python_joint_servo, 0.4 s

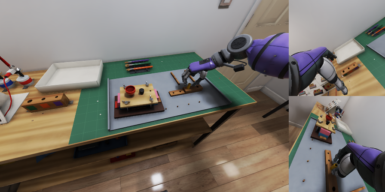R joints 121 75 -100 88 126 -56 -61, 512 -345 70, 3 6 -100, 50 86 7, 25, tips 15 27 124, 24 67 125, 6 67 125, -10 40 66. L joints 140 75 -71 106 87 -94 30, 477 353 328, 0 0 -100, -100 0 0, 96, tips 15 12 123, 21 -106 124, 4 -106 125, -13 -107 122. Torso joints 382. Base. Head -14 48. Camera 178 -19 420, 65 -16 -74, -24 -97 0
right.servo_j([2.118, 1.314, -1.749, 1.533, 2.199, -0.982, -1.061])
right.gripper.move(0.025)
right.move_thumb(0.015, 0.027, 0.124)
right.move_index(0.024, 0.067, 0.125)
right.move_middle(0.006, 0.067, 0.125)
right.move_ring(-0.010, 0.040, 0.066)
left.servo_j([2.444, 1.306, -1.237, 1.846, 1.511, -1.639, 0.526])
left.gripper.move(0.096)
left.move_thumb(0.015, 0.012, 0.123)
left.move_index(0.021, -0.106, 0.124)
left.move_middle(0.004, -0.106, 0.125)
left.move_ring(-0.013, -0.107, 0.122)
torso.move(0.382)
base.move(0.000, 0.000, 0.000)
head.move(-0.244, 0.837)

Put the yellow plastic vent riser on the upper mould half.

right.servo_j([2.128, 1.312, -1.772, 1.531, 2.208, -0.970, -1.072])
right.gripper.move(0.015)
right.move_thumb(0.015, 0.033, 0.124)
right.move_index(0.024, 0.062, 0.125)
right.move_middle(0.006, 0.062, 0.125)
right.move_ring(-0.010, 0.040, 0.067)
